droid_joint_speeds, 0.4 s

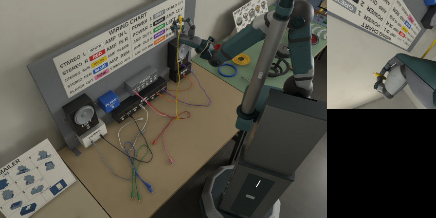R joints -93 13 129 -85 -160, 60 546 697, 19 38 91, -31 90 -31, 0, tips 20 35 106, 18 56 108, 6 45 62. Torso joints 803. Base. Camera -909 235 1326, 59 24 -77, 37 -93 0

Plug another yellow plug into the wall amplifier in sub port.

[0.05, -0.14, 0.20, -0.06, 0.00, 1.00, 0.000, 0.000, 0.000, 0.000, 0.000, 0.000, 0.000, 0.000, 0.000, 0.000, 0.000, 0.000, 0.000]
